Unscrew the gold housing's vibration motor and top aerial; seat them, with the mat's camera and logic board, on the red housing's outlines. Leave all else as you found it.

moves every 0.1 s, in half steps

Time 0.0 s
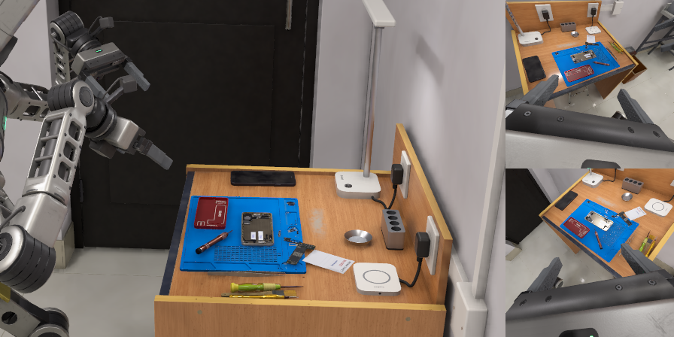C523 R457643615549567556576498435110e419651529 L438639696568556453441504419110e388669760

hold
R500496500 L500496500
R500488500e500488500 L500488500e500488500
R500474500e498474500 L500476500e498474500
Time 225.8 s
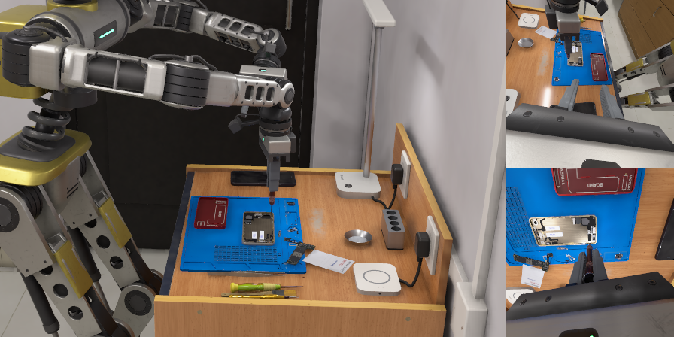C523 R518683672500600500482500598011e474608618 L507658719481560423403500524040e459617803

R503494501500522500500e501486504
R504494501500542500500
R504498501500560500500
R504498501500578500500
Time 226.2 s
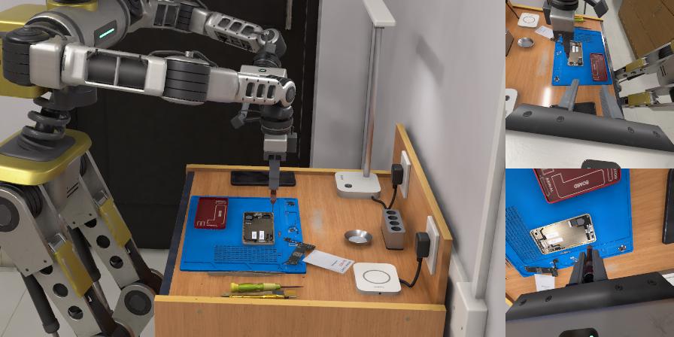C523 R519682672500600500511500599011e475607619 L507658719481560423403500524040e459617803

R504498501500592500500
R506500500500600500500
R506500500500602500500
R506500500500602500500
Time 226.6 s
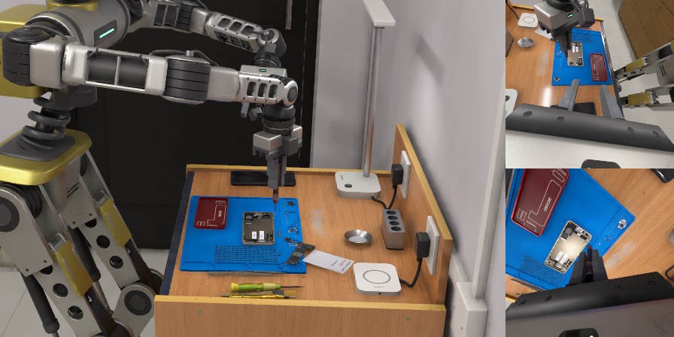C523 R520682672500600500573500568011e475607620 L507658719481560423403500524040e459617803

R506500500500602500500
R506500500500602500500
R506500500500602500500
R508500499500604500500
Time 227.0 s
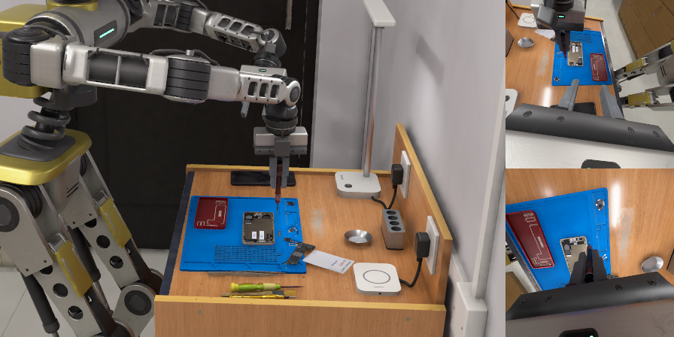C523 R522682672500600500600500499011e475607621 L507658719481560423403500524040e459617803

R507500502500604500500
R507500502500602500500
R506500500500602500500
R506500500500602500500
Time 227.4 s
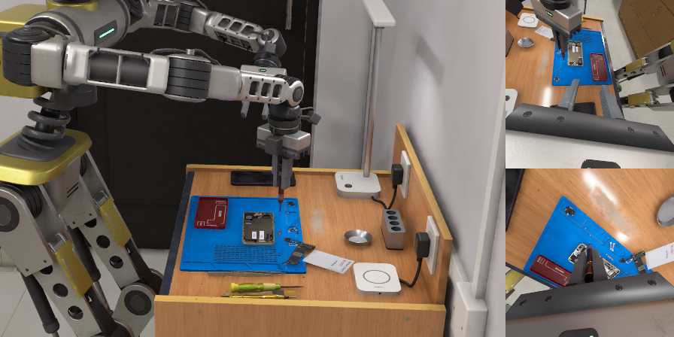C523 R523682672500600500572500430011e475607623 L507658719481560423403500524040e459617803

R506500500500602500500
R508500499500602500500
R508500499500604500500
R506502500500604500500e501490508
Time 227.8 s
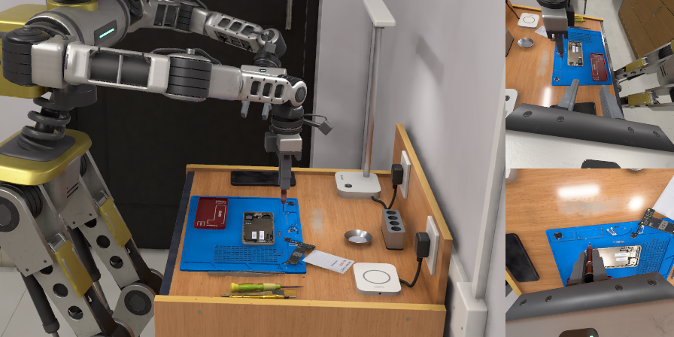C523 R525682672500600500504500400011e475607624 L507658719481560423403500524040e459617803

R506502500500602500500
R506498500500602500500
R506498500500602500500
R506500500500602500500
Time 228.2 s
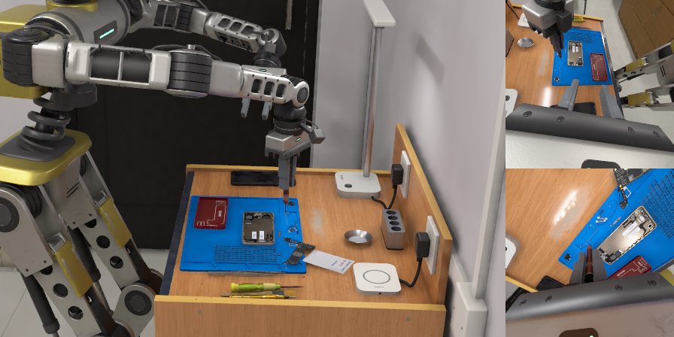C523 R526682672500600500434500425011e475605626 L507658719481560423403500524040e459617803

R504502501500602500500
R504500501500594500500
R504500501500584500500
R504502501500568500500
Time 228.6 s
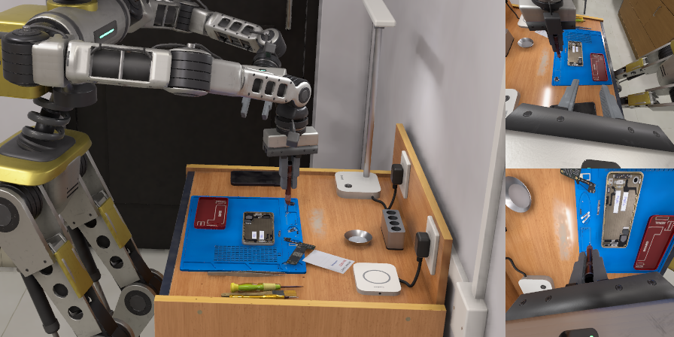C523 R527682672500600500401500485011e475605627 L507658719481560423403500524040e459617803

R503504501500550500500
R500510500500526500500
R500516500500508500500
R496512499
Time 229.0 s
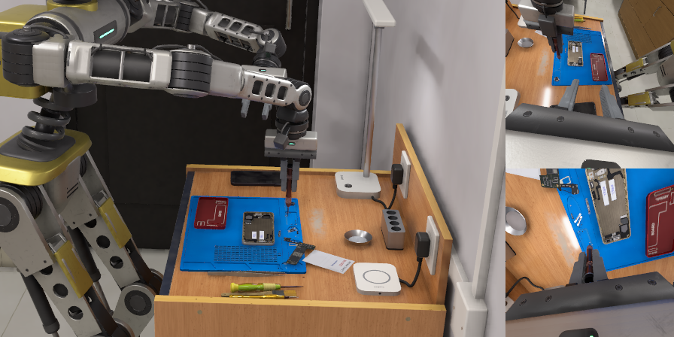C523 R527684672500600500400500508011e475606628 L507658719481560423403500524040e459617803

R490504501
R487498500500500500500
R487496500
R489488499
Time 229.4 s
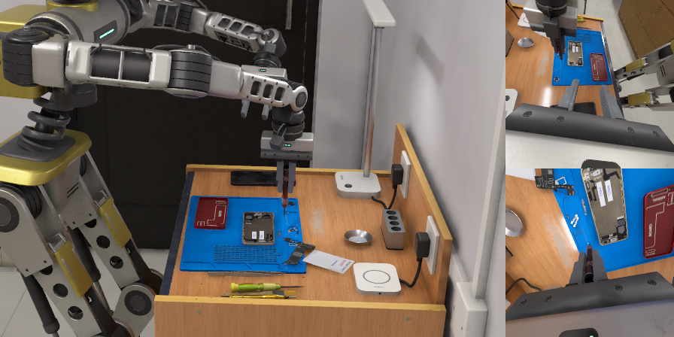C523 R525685673500600500400500508011e475605626 L507658719481560423403500524040e459617803

R494482500
R496488499
hold
R500500500
